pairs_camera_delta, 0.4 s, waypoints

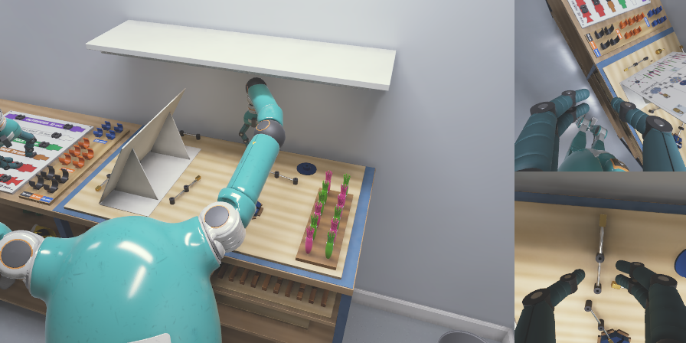R -6 -103 1603, -1 80 60, 98 13 -15, 43, tips 0 -31 146, 12 30 146, -12 29 147. L -636 -39 1124, -8 49 87, 75 -54 37, 30, tips 0 24 146, 12 -23 147, -12 -23 147. Base. Camera 975, 0 -80 -60

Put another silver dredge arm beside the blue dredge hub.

R: position x=+2 y=-5 z=+6 rotation rx=+0.2 ry=+6.4 rz=+4.6 grip=+1 thumb thumb_x=+0 thumb_y=-1 thumb_z=+0 index index_x=+0 index_y=+0 index_z=+1 middle middle_x=+0 middle_y=+0 middle_z=+0 | L: grip=+1 thumb thumb_x=+0 thumb_y=+0 thumb_z=+0 index index_x=+0 index_y=+0 index_z=+0 middle middle_x=+0 middle_y=+0 middle_z=+0 | base forward=+0 left=+0 turn_left=+0.0
